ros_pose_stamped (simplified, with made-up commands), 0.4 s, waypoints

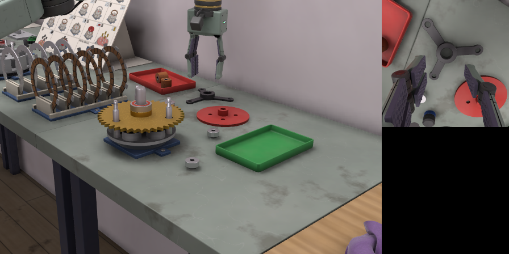R 821 -235 75, -1 0 -100, 24 -97 0, 54. Base. Camera -193 -908 417, 76 53 -38, 58 -81 1
pose: {position: {x: 0.8212, y: -0.2345, z: 0.0750}, orientation: {x: -0.993, y: -0.119, z: 0.003, w: 0.001}}
gripper: {position: 0.0539}
base: {forward: 0.0000, left: 0.0000, turn_left: 0.000}

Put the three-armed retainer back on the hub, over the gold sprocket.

pose: {position: {x: 0.8314, y: -0.2347, z: 0.0316}, orientation: {x: -0.989, y: -0.149, z: 0.000, w: -0.001}}
base: {forward: 0.0000, left: -0.0001, turn_left: 0.000}
